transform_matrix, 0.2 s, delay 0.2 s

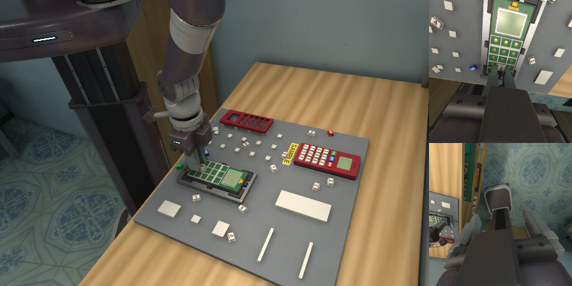R 342 -76 287, 0 0 -100, 0 -100 0, 94. L 206 318 54, 0 0 -100, 89 -46 0, 14. Base. Camera 716 427 572, -74 -9 -67, -1 99 -12
right matrix: 1.000 0.000 -0.002 0.342 0.000 -1.000 -0.001 -0.076 -0.002 0.001 -1.000 0.287; gripper: 0.094
left matrix: 0.456 0.890 -0.004 0.206 0.890 -0.456 0.001 0.318 -0.001 -0.004 -1.000 0.054; gripper: 0.014
base: 0.000 0.000 0.000

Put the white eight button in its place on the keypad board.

right matrix: 1.000 0.000 -0.001 0.342 0.000 -1.000 0.000 -0.076 -0.001 0.000 -1.000 0.287
left matrix: 0.456 0.890 -0.003 0.205 0.890 -0.456 0.001 0.319 0.000 -0.004 -1.000 0.053; gripper: 0.024
